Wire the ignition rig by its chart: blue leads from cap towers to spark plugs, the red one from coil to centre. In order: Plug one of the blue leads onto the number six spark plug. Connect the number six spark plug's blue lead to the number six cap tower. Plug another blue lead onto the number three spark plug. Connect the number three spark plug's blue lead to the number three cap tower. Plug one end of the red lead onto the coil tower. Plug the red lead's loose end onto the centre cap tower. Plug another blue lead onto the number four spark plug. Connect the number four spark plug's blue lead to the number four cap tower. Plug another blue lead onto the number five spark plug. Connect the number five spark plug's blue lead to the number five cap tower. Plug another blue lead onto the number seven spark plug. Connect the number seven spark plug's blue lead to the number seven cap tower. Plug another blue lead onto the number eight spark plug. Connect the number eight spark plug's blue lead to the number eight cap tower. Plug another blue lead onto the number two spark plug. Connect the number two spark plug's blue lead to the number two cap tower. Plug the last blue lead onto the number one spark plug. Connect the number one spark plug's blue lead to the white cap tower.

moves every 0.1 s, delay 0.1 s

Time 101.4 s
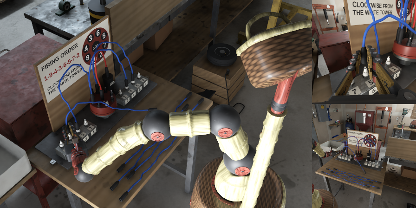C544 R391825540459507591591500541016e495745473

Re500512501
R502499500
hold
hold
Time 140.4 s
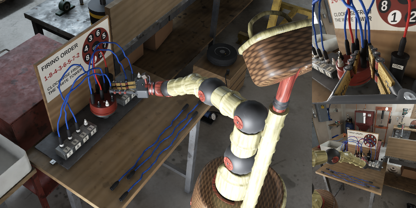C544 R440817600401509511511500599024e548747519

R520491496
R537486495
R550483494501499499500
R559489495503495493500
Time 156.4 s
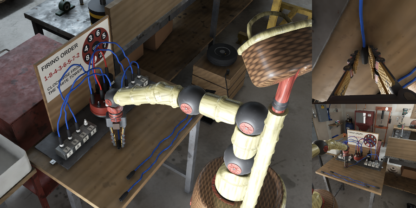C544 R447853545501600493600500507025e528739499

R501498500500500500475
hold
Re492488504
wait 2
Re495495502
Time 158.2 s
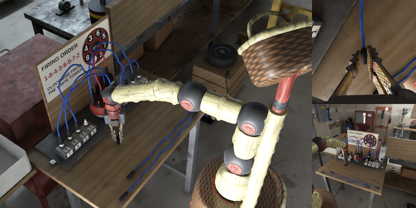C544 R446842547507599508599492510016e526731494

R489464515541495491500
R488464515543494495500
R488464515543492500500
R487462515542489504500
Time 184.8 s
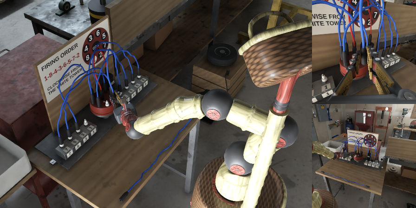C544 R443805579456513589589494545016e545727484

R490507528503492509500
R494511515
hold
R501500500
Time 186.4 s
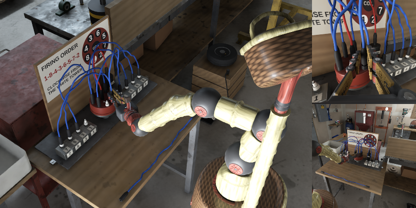C544 R440816588449509585586499551016e538734492

R504533498493500496500
R505533498
R504528498
R504521498495499496500
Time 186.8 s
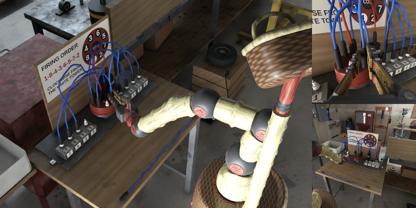C544 R440817588449510585586500551016e537735492

R503513499496499497500
R502505499498499498500
R501498500499500499500
R501496500
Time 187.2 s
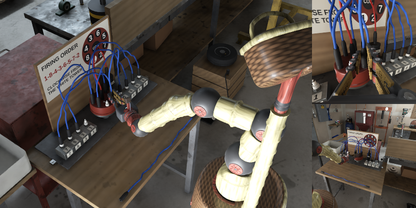C544 R440817588449511585586499551016e538734492

hold
hold
R502496500500500500510
R502496500500500500509
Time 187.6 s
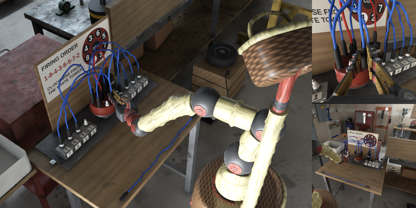C544 R440817588449511585586499551016e538733491

hold
hold
hold
R501499499
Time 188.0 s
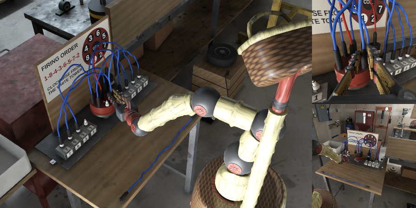C544 R441816588449511585586499551025e539733491

hold
hold
R504497495
R509493487
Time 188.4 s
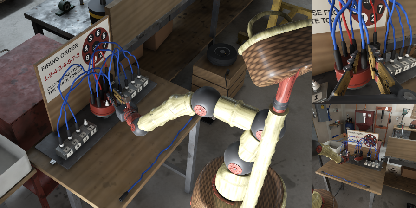C544 R441816587449511585586499551025e539733491

R517488474
R525484460
R527486448498503499500
R523493440494507497500
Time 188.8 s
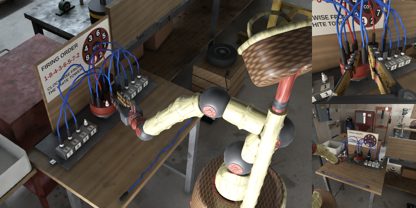C544 R449811573450512586586499551025e548726483

R516504437490511496500
R509514437485515496500
R506520438480517496500
R505520437477518498500
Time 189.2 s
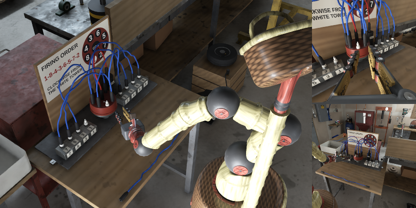C544 R454817545470535589595504531025e547717475

R506519438474518500500
R506519440471519502500
R505518442469519503500
R505518442467518504500
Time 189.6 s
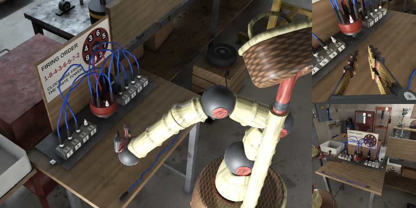C544 R456823523488562578599512506025e543711470

R505518443466518505500
R505517443465518505500
R504517444465518505500
R503516444466519505500
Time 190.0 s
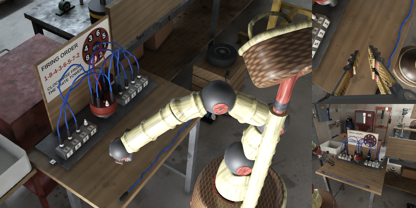C544 R457831500497590544596515475025e543705470

R504515444467519505500
R504514446468519505500
R503511454473516504500
R502508465479512503500
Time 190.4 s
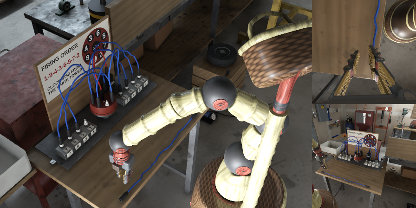C544 R458837479497600506585505447025e544704472

R501504478487508502500
Re485489502
R501500498
hold
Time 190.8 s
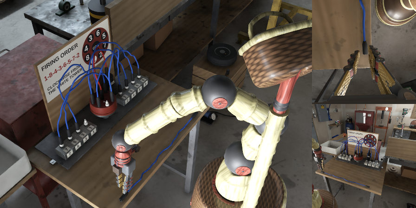C544 R458838473496600495581501441025e543702472

R500499501499500500500
hold
hold
R502507500
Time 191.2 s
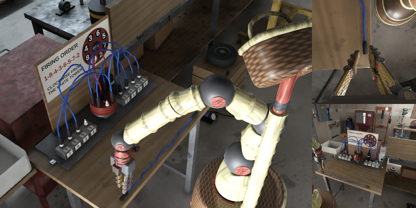C544 R458838473496600494581500441025e542702472

R503516499
R503525499
R502528499500499500500
R502526499
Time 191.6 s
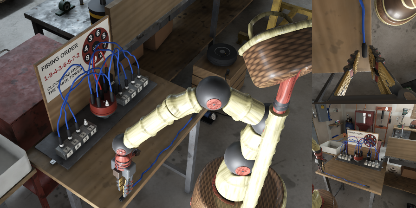C544 R459847473496600494581500441025e537706472

R501519499
R501509500
hold
hold
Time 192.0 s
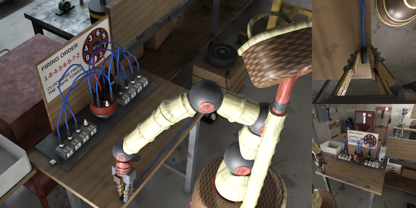C544 R459853472496600494581500442025e534708473

hold
hold
R501499500499500500475
hold
R501498501500500500500
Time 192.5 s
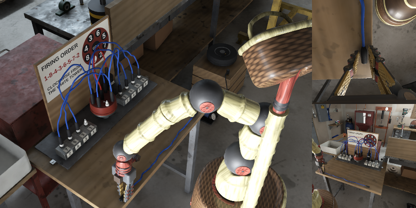C544 R459853472496600494581499441025e534708473

R501498501
hold
hold
hold
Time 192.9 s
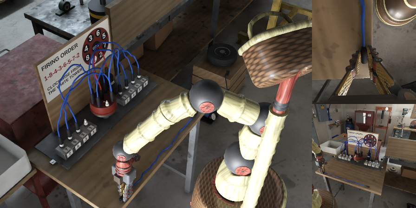C544 R458853472496600494581500441017e534708473

hold
hold
hold
R501493501
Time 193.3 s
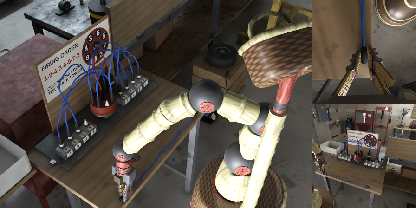C544 R458853472496600494581500441016e534708473

R500482502501499500500
R495473511506495499500
R487469525514488497500
R480472537522483496500
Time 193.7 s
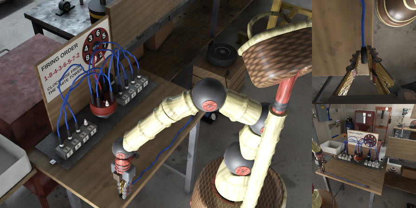C544 R457846475497600499584502445016e536705472

R474477545529480495500
R473481548533480494500
R472481548536480495500e472512488
R472481547537481496500e472516488
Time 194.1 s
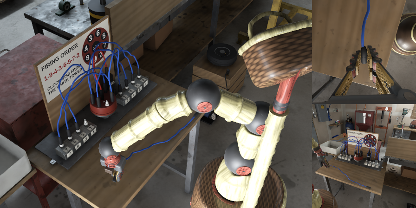C544 R446837495500591542597511477016e528707469

R473481547537482497500
R473481547537482497500
R472480547538482499500
R472480547538482500500
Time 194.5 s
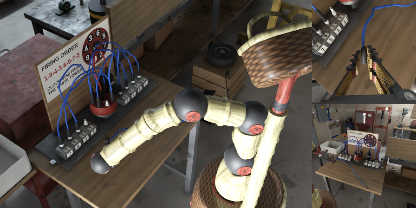C544 R434830514489560579599510507016e519715466

R471480547537482501500
R470481548533482502500
R470484549528484504500
R472489550521487504500
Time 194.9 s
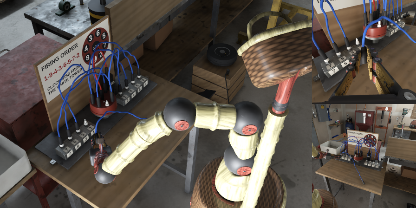C544 R422823534468521592595503532016e511727470

R475496550514491503500
R478502549507494501500
R480506547503497501500
R483506542
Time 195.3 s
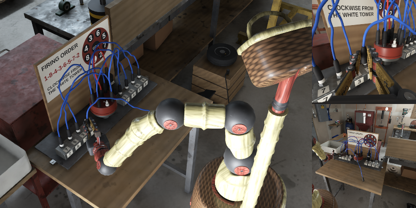C544 R413823551460508591591500540016e505735480

R487506534501499500500
R492503523
hold
R501499503
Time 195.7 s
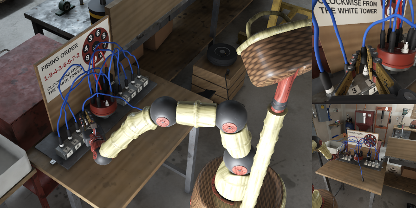C544 R408825563459507591591500541016e502739486

hold
hold
hold
hold
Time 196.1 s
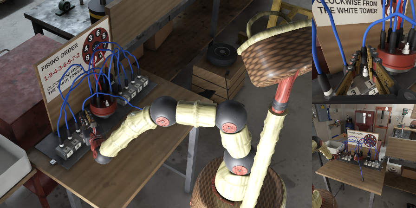C544 R408825563459507591591500541016e502739486

hold
hold
hold
R502506500499500499500
